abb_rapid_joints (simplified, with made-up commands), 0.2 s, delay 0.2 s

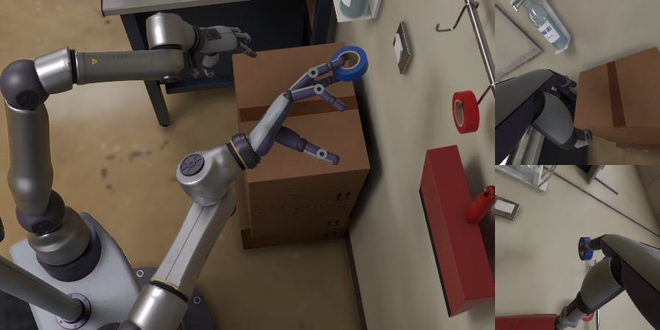R joints -35 19 91 -133 42 46, 609 -74 1405, 83 -55 -5, 52 75 40, 106, tips 17 -12 136, 30 131 130, 5 152 126, -14 75 133. L joints -8 15 95 -40 40 32, 562 306 1073, 0 0 -100, -99 -10 0, 95, tips 17 -18 137, 30 -129 131, 6 -130 136, -19 -129 130. Camera 282 -422 2342, 15 34 -93, 89 -46 -2
T_ROB_R: MoveAbsJ [-35.0,18.9,90.8,-132.9,42.3,46.2], v10, fine, tool0;
T_ROB_R: g_MoveTo 105.6;
T_ROB_R: Set_thumb [16.5,-12.5,135.5];
T_ROB_R: Set_index [30.1,130.8,129.9];
T_ROB_R: Set_middle [5.5,152.5,126.4];
T_ROB_R: Set_ring [-13.9,74.8,133.4];
T_ROB_L: MoveAbsJ [-8.5,14.7,95.4,-40.1,40.4,31.8], v10, fine, tool0;
T_ROB_L: g_MoveTo 94.8;
T_ROB_L: Set_thumb [16.6,-17.9,137.0];
T_ROB_L: Set_index [29.9,-128.8,131.1];
T_ROB_L: Set_middle [5.5,-129.6,135.9];
T_ROB_L: Set_ring [-18.9,-128.8,129.9];

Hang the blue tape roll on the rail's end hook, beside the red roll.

T_ROB_R: MoveAbsJ [-34.6,25.6,78.4,-139.3,50.5,52.4], v300, fine, tool0;
T_ROB_R: Set_thumb [16.4,-12.1,135.7];
T_ROB_R: Set_index [32.1,144.3,121.2];
T_ROB_R: Set_middle [5.5,138.4,134.9];
T_ROB_R: Set_ring [-14.0,74.6,133.4];
T_ROB_L: g_MoveTo 94.9;
T_ROB_L: Set_thumb [16.6,-17.2,136.9];
T_ROB_L: Set_index [30.0,-129.6,130.6];
T_ROB_L: Set_middle [5.5,-129.5,135.9];
T_ROB_L: Set_ring [-18.6,-129.0,129.8];
